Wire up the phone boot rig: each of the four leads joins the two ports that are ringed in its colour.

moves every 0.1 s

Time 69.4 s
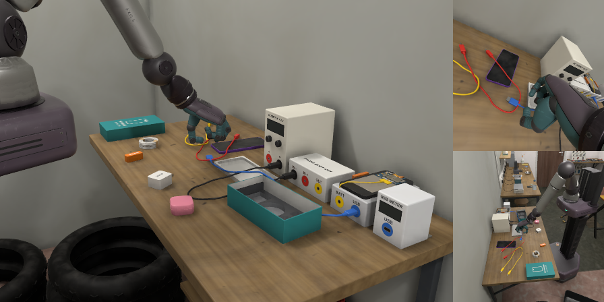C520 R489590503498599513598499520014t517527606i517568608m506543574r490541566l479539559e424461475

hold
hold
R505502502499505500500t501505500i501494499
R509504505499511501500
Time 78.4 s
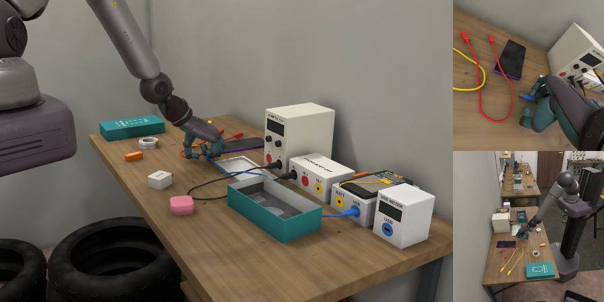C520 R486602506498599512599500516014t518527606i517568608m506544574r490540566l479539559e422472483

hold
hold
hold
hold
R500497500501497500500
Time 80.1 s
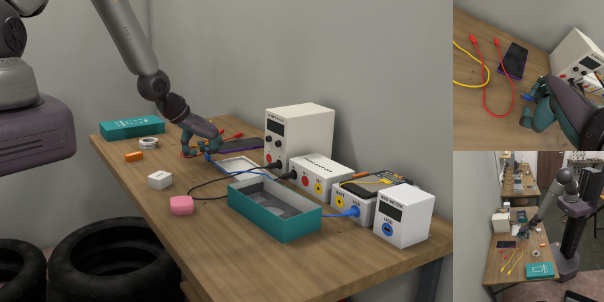C520 R484600506498599513598500521014t518527606i517567607m506544574r490540566l479539559e425469480

R510501502
R509502502
R509503501
R510503502i499501501
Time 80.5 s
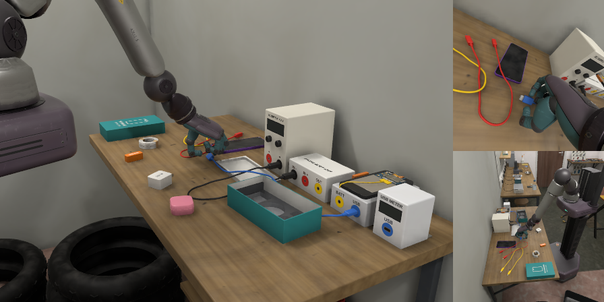C520 R488601507497599513598500521014t518527606i517568608m506544574r490540566l479539559e427470481

R511502502
hold
Ri500499499
R501499499
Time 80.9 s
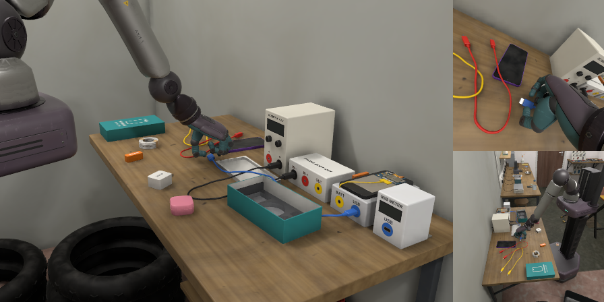C520 R490601508497599513598500521014t518527606i517568608m506544574r490540566l479539559e429471481

Ri500499500
hold
hold
hold
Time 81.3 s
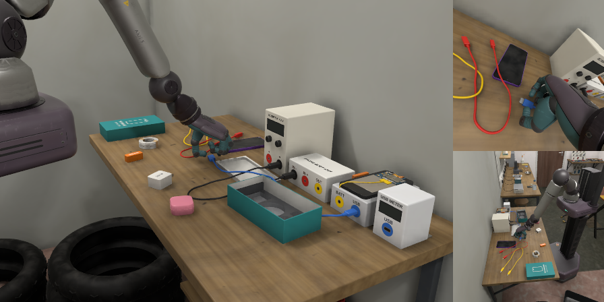C520 R490601508497599513598500521014t518527606i517568608m506544574r490540566l479539559e429471481

hold
hold
hold
hold
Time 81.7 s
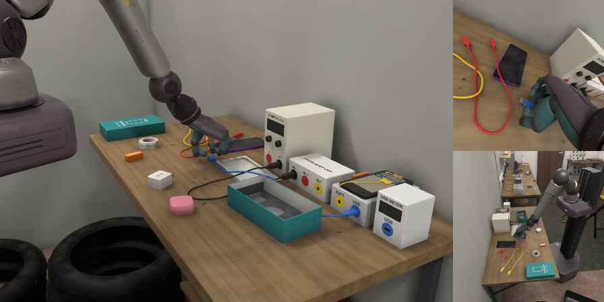C520 R490601508497599513598500521014t518527606i517568608m506544574r490540566l479539559e429471481

hold
hold
R502502495500498500500
R503505492500496500500
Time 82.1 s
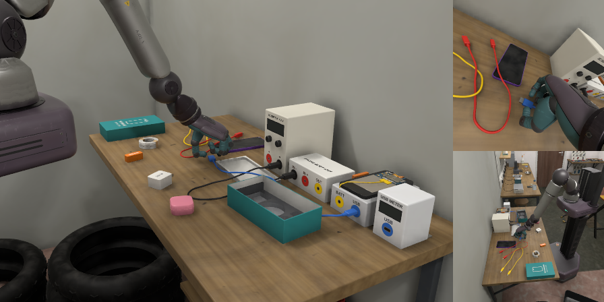C520 R490602508497599513598500522014t518527606i517568608m506544574r490540566l479539559e430471480

R503507492500496500500
R501507495500496501500
R500505497
hold
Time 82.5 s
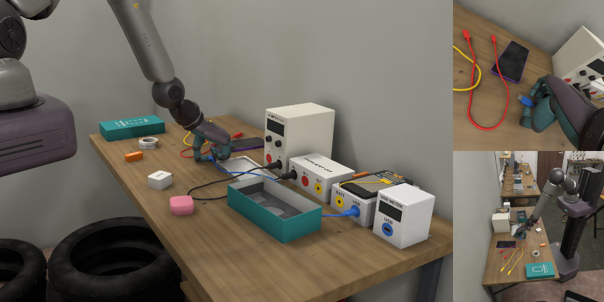C520 R491604506496599513596500526014t518527606i517567608m506544574r490540566l479539559e436471479

hold
hold
R500499499500500500500t500505500i501495500
hold
R500498498
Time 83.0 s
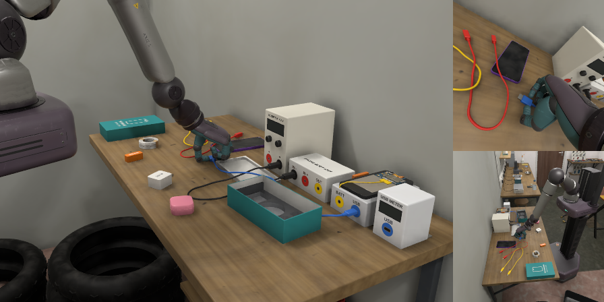C520 R491604506496599512596500527008t518530606i518563608m506544574r490540566l479539559e436471479

Ri500495500
Rt500501500i500495500
Rt500498500i500495500
Rt501508496i502491495m500500499r500500499l500500499
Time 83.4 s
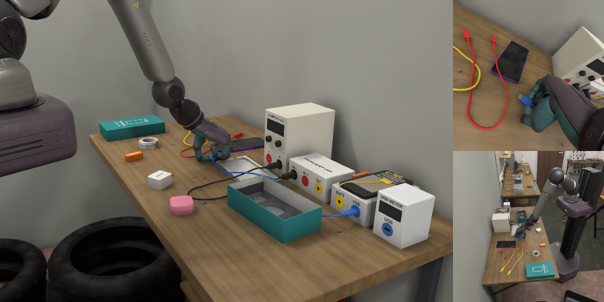C520 R491604506496599512596500526007t517530607i518560608m506544574r490540566l479539559e436471479

R500498499t502520489i504483488m500500497r500500497l500500498
R500491499t504528483i506478482l501500497
R501482497m500500497r500500497
R503469489t503529481i506474481m500500497r500500497l501501497
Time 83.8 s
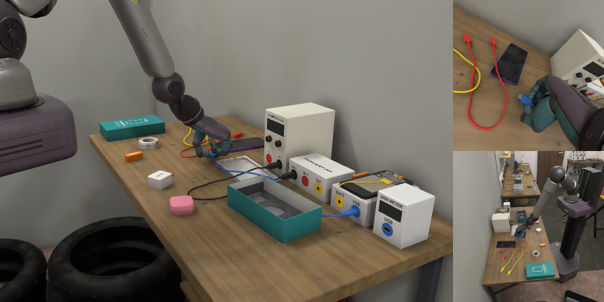C520 R491600506496599512596500526005t518532607i518560608m506544571r490540562l479539557e436469478

R505459480500501500500t503529480i506474480m500500497r500500497
R508452471500502500500m500500497r500500497l500500498
R509449464501504500500m500500497r500500497l500500498
R511448459501507500500
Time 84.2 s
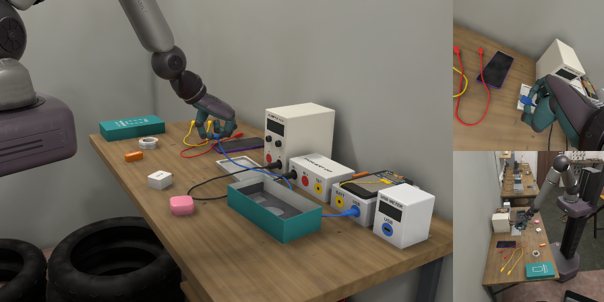C520 R494583496497599513597500523004t518533607i518560609m506544567r490540559l479539554e434455467

R511449456502509500500i506473478m500500497r500501498l500501498
R510450455502511500500
R510451454502513500500m500500497
R510452454502514500500m500501498r499501499l500501499
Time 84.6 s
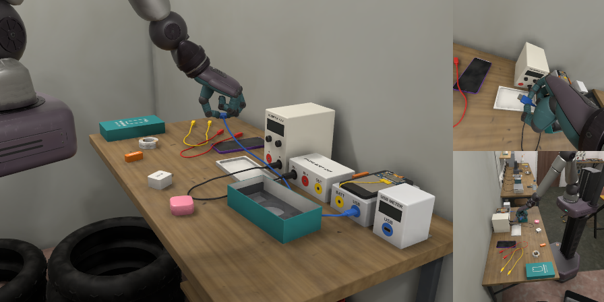C520 R499566481499599516600499510004t518533607i518560609m506544564r491541557l479540552e429442454

R510453454502515500500
R509454452502515500500
R509455451502515500500r500501499l500501499
R511456449503515499500
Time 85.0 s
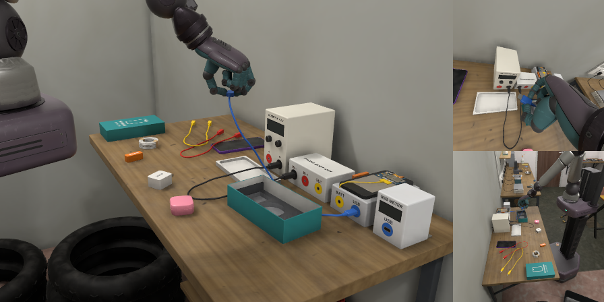C520 R503550464502598519600499492004t518533607i518560609m506545563r490542556l478542551e416435445

R512459448502514499500
R513462446503514499500
R513465444503515498500
R513467442503515497500
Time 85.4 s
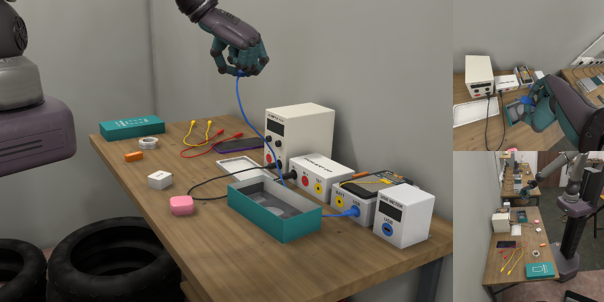C520 R508536446507597522597498474004t518533607i518560609m506545563r490542556l478542551e409432437

R514469440503515496500
R515472439504515496500
R516476438504515496500
R517481438503515496500
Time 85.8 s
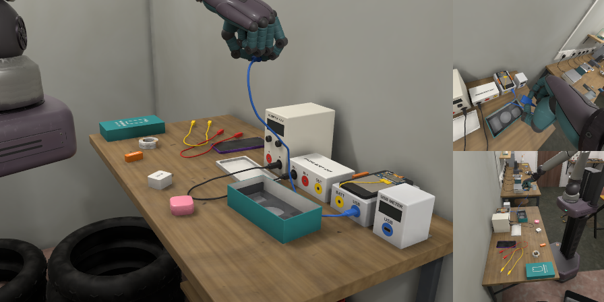C520 R514527425516596525590496457004t518533607i518560609m506545563r490542556l478542551e407430430

R518487439502514496500
R519496445501513498500
R519503451501512499500
R518508457500511500500
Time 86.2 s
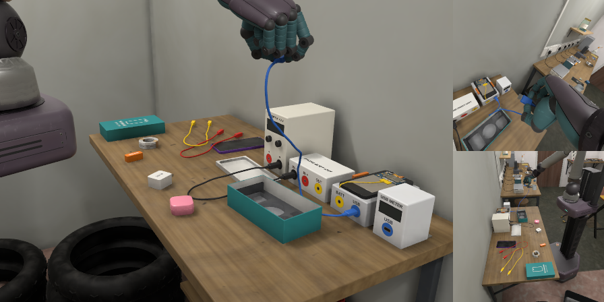C520 R521526407522595524582495444004t518533607i518560609m506545563r490542556l478542551e414429426

R517515464500510500500
R517521470500509501500
R517526473500509502500
R520534474500511502500
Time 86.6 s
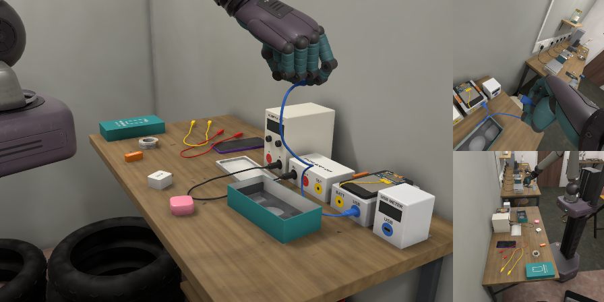C520 R528533396523595521576496435004t518533607i518560609m506545563r490542556l478542551e427430426

R522544474501513501500
R524553479501514500500
R524558486501515499500
R523561497501515498500
